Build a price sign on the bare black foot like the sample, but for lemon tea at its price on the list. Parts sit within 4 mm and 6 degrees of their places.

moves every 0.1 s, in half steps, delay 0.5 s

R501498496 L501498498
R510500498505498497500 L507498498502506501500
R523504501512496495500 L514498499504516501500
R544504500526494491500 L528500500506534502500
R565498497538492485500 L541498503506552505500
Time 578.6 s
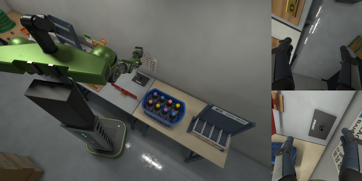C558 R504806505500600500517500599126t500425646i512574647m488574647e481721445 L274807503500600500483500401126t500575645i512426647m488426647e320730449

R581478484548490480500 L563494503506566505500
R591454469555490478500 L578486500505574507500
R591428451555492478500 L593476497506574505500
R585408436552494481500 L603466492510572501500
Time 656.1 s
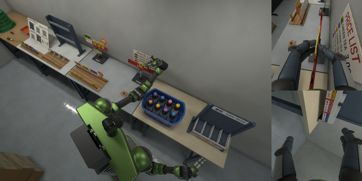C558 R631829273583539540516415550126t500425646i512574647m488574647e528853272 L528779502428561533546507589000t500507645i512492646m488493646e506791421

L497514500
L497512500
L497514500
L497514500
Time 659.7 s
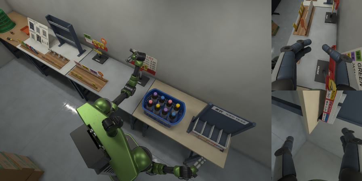C558 R631829274583539540516415550126t500425646i512574647m488574647e528853272 L474769512432568525544511589029t500523645i512478646m488478646e480799438

L363542514
L363542514498500499500
L362542512
L363540511500500497500
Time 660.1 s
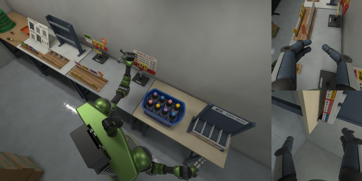C558 R631829274583539540516415550126t500425646i512574647m488574647e528853272 L451775515432570524543512589029t500523645i512478646m488478646e465806441

L363538511500500497500
L362536509
L362534509497500497500
L362534509
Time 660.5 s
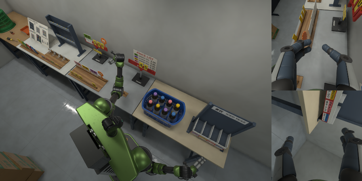C558 R631829274583539540516415550126t500425646i512574647m488574647e528853272 L428783518433571523543512589029t500523645i512478646m488478646e450812441

L362532509497500497500
L360532508
L360530508500500497500
L360532508500500497500
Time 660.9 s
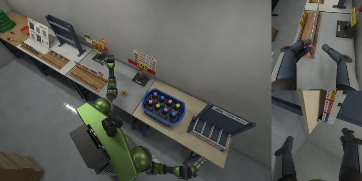C558 R631829274583539540516415550126t500425646i512574647m488574647e528853272 L405789520434572522544512589029t500523645i512478646m488478646e436816440

L363534508
L363536508
L363538508501502498500
L365542509
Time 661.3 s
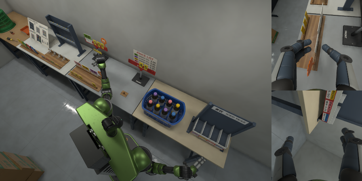C558 R631829274583539540516415550126t500425646i512574647m488574647e528853272 L384795522435573521544513589029t500523645i512478646m488478646e425816438

L366546508503502497500
L369552507504502498500
L370554506507504498500
L373558506
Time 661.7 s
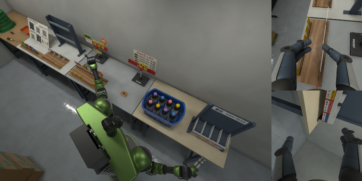C558 R631829274583539540516415550126t500425646i512574647m488574647e528853272 L361801524436574521544513589029t500523645i512478646m488478646e413815436

L376560505506504499500
L386558506506502499500
L397556505506502499500
L414548506
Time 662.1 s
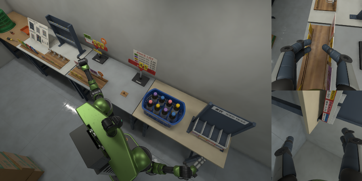C558 R631829274583539540516415550126t500425646i512574647m488574647e528853272 L338809526437575522545512589029t500523645i512478646m488478646e401811434

L431540505503502500500
L451528503503502500500
L466518500
L480508499
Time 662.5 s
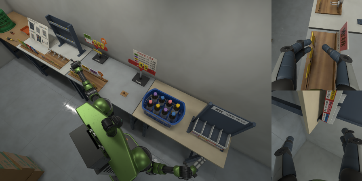C558 R631829274583539540516415550126t500425646i512574647m488574647e528853272 L315821527438574525546509588029t500523645i512478646m488478646e389805431

hold
hold
hold
hold
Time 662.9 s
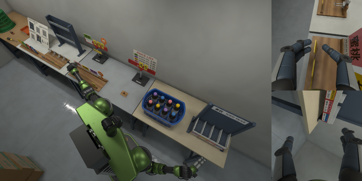C558 R631829274583539540516415550126t500425646i512574647m488574647e528853272 L305827528439574527547507588029t500523645i512478646m488478646e384798431

hold
L503498497
L503496497
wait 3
L501510496t500496500i500503500m500504500
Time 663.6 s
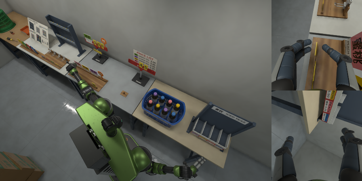C558 R631829274583539540516415550126t500425646i512574647m488574647e528853272 L304828528439574527547507588029t500523645i512478646m488478646e384797431

L499524494t500495500i500504500
L499540494i500504500m500504500
L499548494t500495500i500504500m500504500
L501546496t500495500i500504500m500504500
L500534497i500504500m500504500
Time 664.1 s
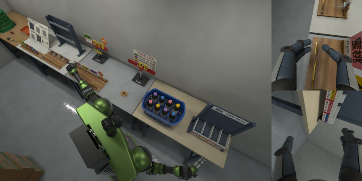C558 R631829274583539540516415550126t500425646i512574647m488574647e528853272 L305827528439574527547507588029t500523645i512478646m488478646e384797431

L500520497t500495500i500504500m500504500
Lt500495500i500504500m500504500
Li500504500m500504500
Lt500495500i500504500m500504500
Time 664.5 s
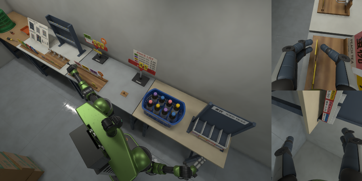C558 R631829274583539540516415550126t500425646i512574647m488574647e528853272 L305833528439574527547507588020t500518645i512481646m488482646e384799430

Lt500495500i500504500m500505500
Lt500495500i500504500
Li500505500m500505500
Lt500497499i500502499m500502499
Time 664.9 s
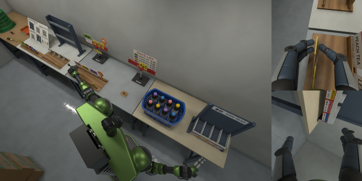C558 R631829274583539540516415550126t500425646i512574647m488574647e528853272 L305838528439574527547507588008t500512645i512486646m488487646e384800430

L501486498t500491495i500506497m500506497
L500468497t500486492i500510495m500510495
L501436498502500501500t500485491i500512494m500512494
L506404499502500504500t500486493i500512495
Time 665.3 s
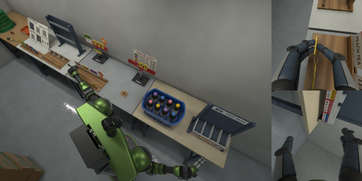C558 R631829274583539540516415550126t500425646i512574647m488574647e528853272 L305838528439574527547507588001t500508646i512490647m488491647e384800430

L517382504502498507500m500512495
L534372510505496509500
L557378516505494512500
L580392520506494515500
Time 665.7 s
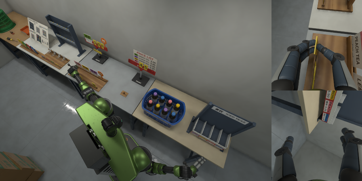C558 R631829274583539540516415550126t500425646i512574647m488574647e528853272 L305837528439574527547507588000t500506645i512491646m488491646e384800430

L603412521506494515500
L617432519507494516500
L628450516506494515500
L634462511505494512500
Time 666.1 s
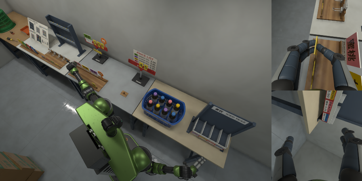C558 R631829274583539540516415550126t500425646i512574647m488574647e528853272 L307819529436572528546508588000t500506645i512491646m488492646e385799431

L638468503504494511500
L637472495
L637474489502496504500
L635474482500498503500
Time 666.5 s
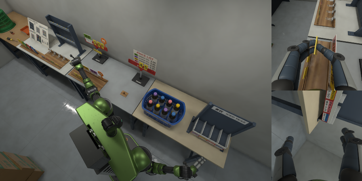C558 R631829274583539540516415550126t500425646i512574647m488574647e528853272 L325802533428564528542508590000t500506645i512491646m488492646e398806435

L636474478500498503500
L635474472
L635474470500498500500
L635474467
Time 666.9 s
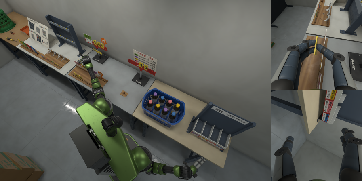C558 R631829274583539540516415550126t500425646i512574647m488574647e528853272 L348797534424559527539509592000t500506645i512491646m488492646e411813437

L633474465498498499500
L633474463497498497500
L633476463
L633474460498498496500
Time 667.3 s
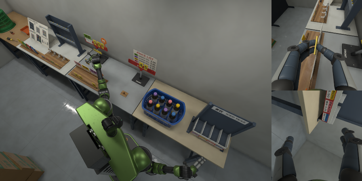C558 R631829274583539540516415550126t500425646i512574647m488574647e528853272 L371793530423558527539509592000t500506645i512491646m488492646e423818437

L633476460498498496500
L633476460497498497500
L633476460497498497500
L633476460497498497500
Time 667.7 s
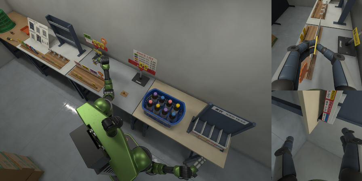C558 R631829274583539540516415550126t500425646i512574647m488574647e528853272 L394789525423558526538509592000t500506645i512491646m488492646e435819437

L631476459496498499500
L631478459496498499500
L631478459496498499500
L632478457496496499500
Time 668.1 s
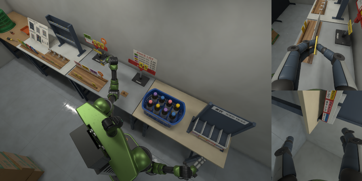C558 R631829274583539540516415550126t500425646i512574647m488574647e528853272 L414786519424560525537509592000t500506645i512491646m488492646e445819437

L633478460
L633478460497496500500
L633480460
L631480459497498500500
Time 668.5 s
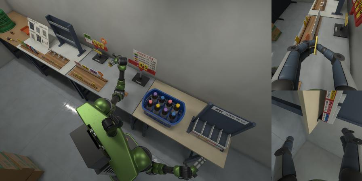C558 R631829274583539540516415550126t500425646i512574647m488574647e528853272 L439781511424561523537511592000t500506645i512491646m488492646e462816436

L633480460497498500500
L633480460
L633480463497498500500
L633482463
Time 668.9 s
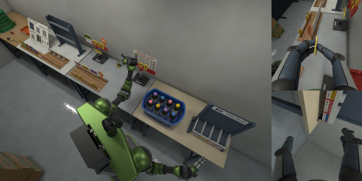C558 R631829274583539540516415550126t500425646i512574647m488574647e528853272 L462778505424561520535513593000t500506645i512491646m488492646e477811433

L633482463
L632484464500502500500
L632484467
L634486471503506500500
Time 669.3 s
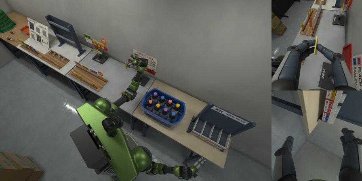C558 R631829274583539540516415550126t500425646i512574647m488574647e528853272 L485775498423561518534514593000t500506645i512491646m488492646e491804428

L629490477506510499500
L619494485508512499500
L600500495510516498500
L581504506510516498500
